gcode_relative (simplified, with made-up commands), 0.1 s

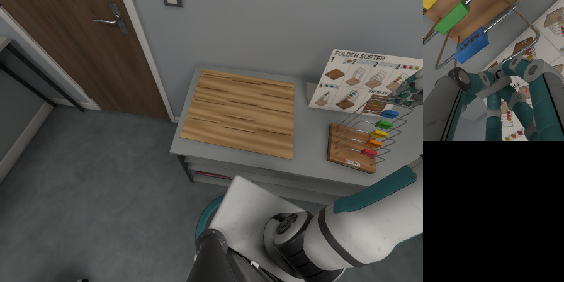R 691 -189 264, 22 3 -98, 96 15 22, 10, tips 0 -13 147, 28 -9 150, 7 11 149, -7 11 149, -27 -8 150. Base. Camera -4 216 765, 37 21 -90, 49 -87 0

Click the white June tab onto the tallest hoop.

G91 G1 X0.6 Y0.5 Z-2.1 A0.0 B0.0 C0.0 S0.0
